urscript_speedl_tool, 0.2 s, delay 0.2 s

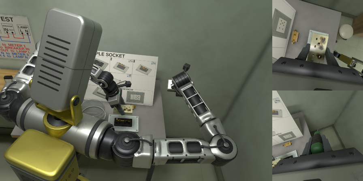R 268 669 745, 23 77 60, 97 -14 -19, 29. L -3 800 722, 42 91 -1, -2 0 -100, 51. Base. Camera 925, 6 68 73, 100 -8 0

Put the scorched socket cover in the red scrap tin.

speedl(in_tool([0.000, 0.000, 0.000, 0.00, 0.00, 0.00]), a=5) # right
rq_move(255) # right
speedl(in_tool([-0.173, -0.067, -0.116, 0.00, 0.00, 0.00]), a=5) # left
rq_move(160) # left
set_base([0.000, 0.000, 0.00])
